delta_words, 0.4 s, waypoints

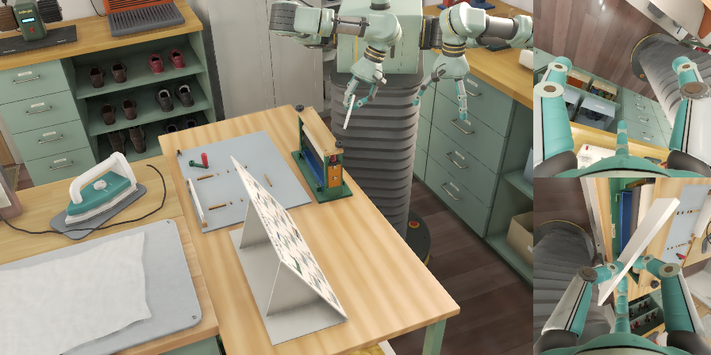R 196 746 1355, -39 92 -9, -90 -35 27, 19, tips 0 -6 146, 20 12 147, -20 12 147. L 452 721 1282, 0 100 0, -97 0 23, 142, tips 0 82 147, 71 -41 147, -71 -41 147. Base. Camera 1875, -5 59 80, 100 9 0

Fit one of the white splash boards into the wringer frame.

R left 47 down 128 near 15 tipaway 10 ccw 25 tipleft 7 close 15t500510495i498493498m501493498 L left 1 tipaway 0 B500500500
